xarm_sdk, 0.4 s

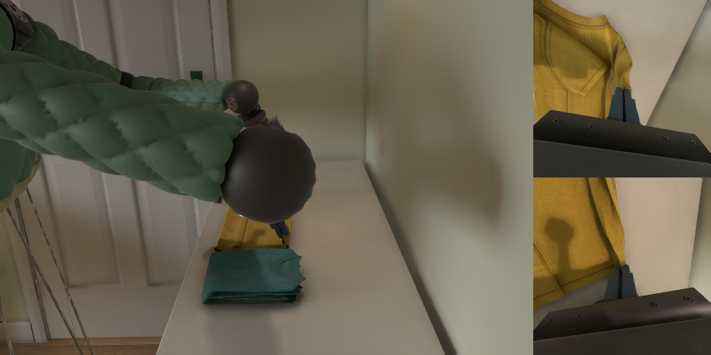R 662 64 805, 42 -8 -91, 89 -17 43, 4. L 705 324 875, 42 -8 -91, 89 -17 42, 2. Base. Camera 493 -974 1314, 13 93 -34, 99 -15 -5
right.set_servo_cartesian([662.3, 64.0, 805.0, 154.8, 0.2, 79.0])
right.set_gripper_position(27)
left.set_servo_cartesian([704.5, 324.0, 875.4, 155.0, -0.2, 78.9])
left.set_gripper_position(14)
base.move(0.0, 0.0, 0.0)

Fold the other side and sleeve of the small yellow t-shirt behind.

right.set_servo_cartesian([652.5, 66.7, 802.4, 147.1, 0.0, 79.0])
right.set_gripper_position(0)
left.set_servo_cartesian([660.2, 333.2, 860.1, 147.2, -0.1, 78.9])
left.set_gripper_position(0)
base.move(-0.1, 0.0, 0.0)
